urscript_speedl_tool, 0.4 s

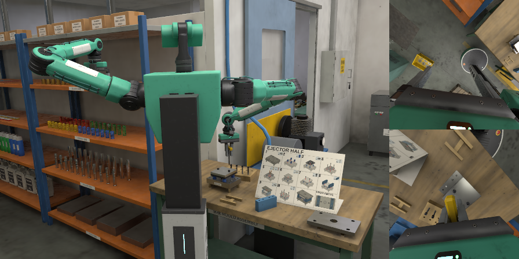R 178 558 1842, 0 100 0, -97 0 -24, 15. L -525 131 1786, 0 100 0, 100 0 -10, 110. Base. Camera 773, -1 22 98, 100 4 0

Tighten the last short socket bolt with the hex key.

speedl(in_tool([0.001, 0.001, 0.026, 0.00, 0.00, -0.08]), a=5) # right
rq_move(255) # right
speedl(in_tool([0.000, 0.000, 0.000, 0.00, 0.00, 0.00]), a=5) # left
rq_move(0) # left
set_base([0.000, 0.000, 0.000])
